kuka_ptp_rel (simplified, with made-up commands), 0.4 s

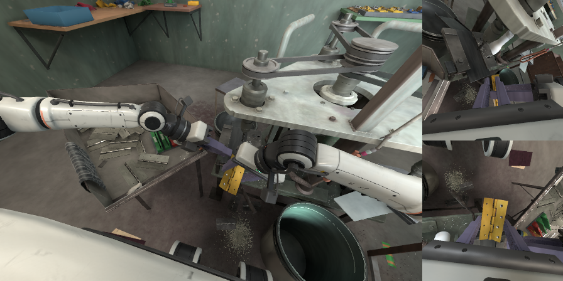R joints 64 30 -77 117 -121 75 91, 416 10 629, 23 38 -89, 8 91 41, 63. L joints 83 56 -99 117 89 -31 49, 459 54 674, 27 -70 -66, -24 -72 66, 16. Torso joints 112. Head 15 48. Camera 146 20 1080, 65 17 -74, 26 -97 0

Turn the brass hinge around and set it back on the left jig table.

R: PTP_REL {A1 0.01, A2 -0.08, A3 0.06, A4 -0.33, A5 0.41, A6 0.03, A7 0.11}
R: GRIP(60.5)
L: PTP_REL {A1 -2.52, A2 -4.62, A3 -1.93, A4 -2.25, A5 -7.33, A6 3.02, A7 5.85}
SET_torso({t1 1.1})
